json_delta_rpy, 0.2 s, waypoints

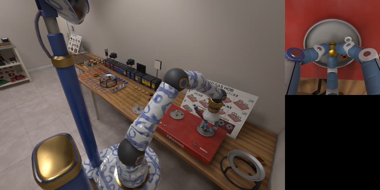R 572 -68 84, 1 -1 -100, 96 -29 1, 9, tips 0 -13 146, 11 6 146, -10 6 146. Base. Camera -114 -292 731, 51 65 -56, 79 -61 1

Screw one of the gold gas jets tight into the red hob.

{"arm": {"position": {"x": 0.9, "y": 0.8, "z": 0.8}, "rotation": {"roll": 0.7, "pitch": 0.2, "yaw": -27.0}, "grip": 0.00, "thumb": {"thumb_x": 0.0, "thumb_y": 14.2, "thumb_z": -7.3}, "index": {"index_x": -19.2, "index_y": -10.4, "index_z": -12.4}, "middle": {"middle_x": 19.4, "middle_y": -10.2, "middle_z": -12.2}}}
